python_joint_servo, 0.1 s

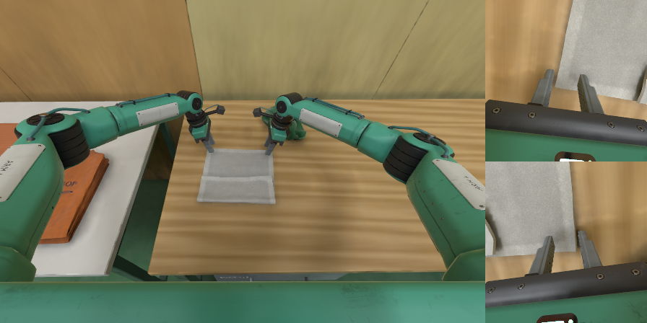R joints 67 22 -82 64 85 -73 -51, 695 -101 834, -7 25 -96, 100 0 -7, 35. L joints 75 23 -96 61 98 -67 -55, 708 125 834, -7 -25 -97, -100 -1 7, 35. Torso joints 691. Base. Head 0 52. Camera 134 0 1475, 61 0 -79, 0 -100 0
right.servo_j([1.172, 0.388, -1.424, 1.119, 1.482, -1.282, -0.888])
right.gripper.move(0.035)
left.servo_j([1.308, 0.401, -1.683, 1.064, 1.717, -1.163, -0.954])
left.gripper.move(0.035)
torso.move(0.691)
base.move(0.000, 0.000, 0.000)
head.move(-0.001, 0.907)

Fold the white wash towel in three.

right.servo_j([1.171, 0.389, -1.424, 1.122, 1.481, -1.281, -0.886])
left.servo_j([1.309, 0.401, -1.683, 1.062, 1.715, -1.162, -0.954])
head.move(-0.003, 0.907)
